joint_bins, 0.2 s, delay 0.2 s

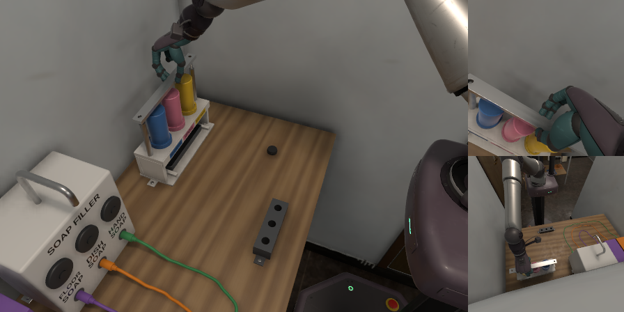R joints 30 61 22 58 -5 30 -21, 753 -175 249, -1 6 -100, 100 1 0, 21, tips 16 27 124, 24 63 125, 7 63 125, -10 43 56, -22 42 51. Torso joints 820. Base. Camera 309 440 735, 27 -63 -73, -92 -39 0

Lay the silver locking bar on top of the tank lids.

128 130 128 128 128 126 127 17 128 128 128 128 128 128 128 128 128 128 128 128 128 128 128 128 128 128 128
